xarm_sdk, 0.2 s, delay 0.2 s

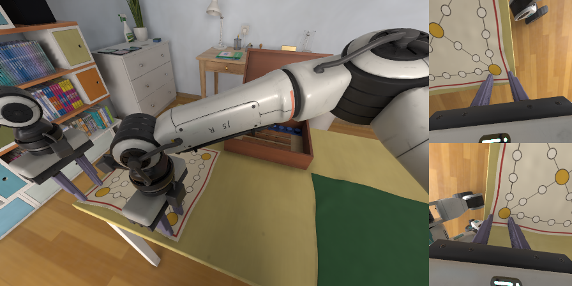R 322 101 27, 1 0 -100, 94 -34 1, 40. L 407 354 31, -1 0 -100, -94 34 1, 40. Base. Head 0 42. Camera 154 0 432, 74 0 -67, 0 -100 0
right.set_servo_cartesian([322.1, 101.2, 27.1, 179.6, -0.1, 70.4])
right.set_gripper_position(267)
left.set_servo_cartesian([407.3, 353.5, 31.1, 179.7, -0.2, -110.0])
left.set_gripper_position(267)
base.move(0.0, 0.0, 0.0)
head.move(0.0, 41.9)

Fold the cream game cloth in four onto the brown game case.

right.set_servo_cartesian([322.5, 101.3, 17.2, 179.7, -0.1, 70.4])
left.set_servo_cartesian([407.7, 353.6, 16.8, 179.8, -0.1, -110.0])
base.move(0.0, -0.1, 0.0)
